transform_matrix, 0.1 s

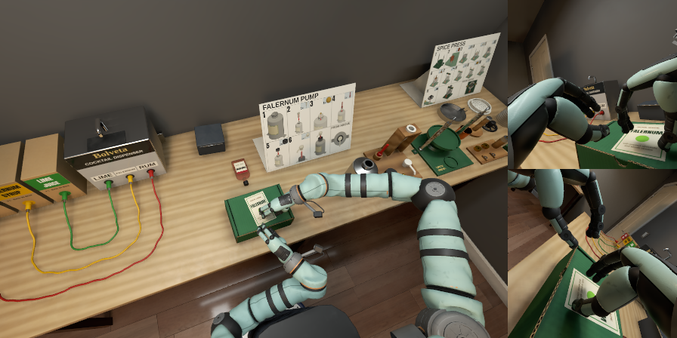R 481 -35 991, 3 28 -96, 9 95 29, 39, tips 13 14 105, 18 65 106, 4 65 105. L 429 2 1026, 85 7 -51, -34 -68 -65, 22, tips 13 -22 105, 18 -57 105, 3 -56 105. Base. Camera 233 150 1797, 47 -20 -86, -32 -95 5
right matrix: -0.996 0.090 0.027 0.481 0.094 0.954 0.284 -0.035 0.000 0.285 -0.958 0.991; gripper: 0.039; thumb: 0.013 0.014 0.105; index: 0.018 0.065 0.106; middle: 0.004 0.065 0.105
left matrix: 0.391 -0.341 0.855 0.429 -0.733 -0.677 0.066 0.002 0.556 -0.653 -0.515 1.026; gripper: 0.022; thumb: 0.013 -0.022 0.105; index: 0.018 -0.057 0.105; middle: 0.003 -0.056 0.105
base: 0.000 0.000 0.000

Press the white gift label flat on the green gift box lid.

right matrix: -0.999 0.044 0.025 0.480 0.050 0.896 0.440 -0.043 -0.004 0.441 -0.897 0.993
left matrix: 0.392 -0.341 0.855 0.429 -0.733 -0.677 0.066 0.002 0.556 -0.652 -0.515 1.026; gripper: 0.023; thumb: 0.013 -0.021 0.104
